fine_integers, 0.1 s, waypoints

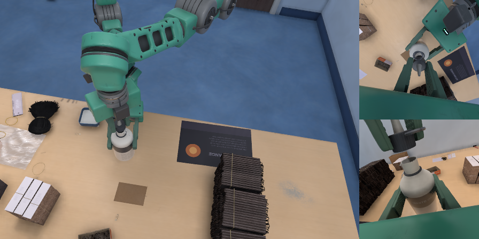R 599 34 137, 96 25 -16, 25 -97 0, 58. L 581 30 216, 0 0 -100, -70 71 0, 28. Base. Camera 916 210 795, -57 -5 -82, -20 98 8
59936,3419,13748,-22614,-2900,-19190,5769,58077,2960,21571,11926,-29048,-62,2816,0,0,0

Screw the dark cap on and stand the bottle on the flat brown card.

59970,3339,13744,-22651,-2928,-19226,4925,58088,2898,20656,12068,-29044,22,47,4,68,4
